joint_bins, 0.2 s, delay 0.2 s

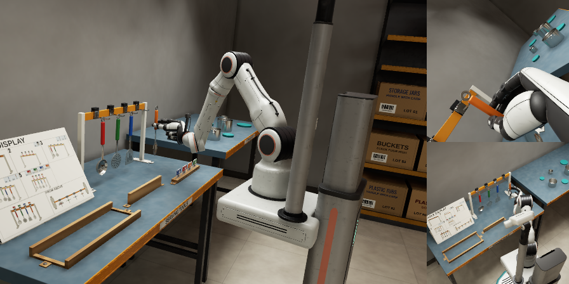R joints 23 41 114 25 -78 109, 770 -264 238, 98 20 -1, 20 -98 3, 11, tips 21 49 176, 34 81 178, 9 82 178, -14 60 80, -31 59 72. Torso joints 502. Base. Camera -292 1181 595, 44 -87 -23, -87 -47 10

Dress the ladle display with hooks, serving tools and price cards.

128 129 127 128 128 128 0 128 128 128 128 128 128 128 128 128 128 128 128 128 128 128 128 128 128 128
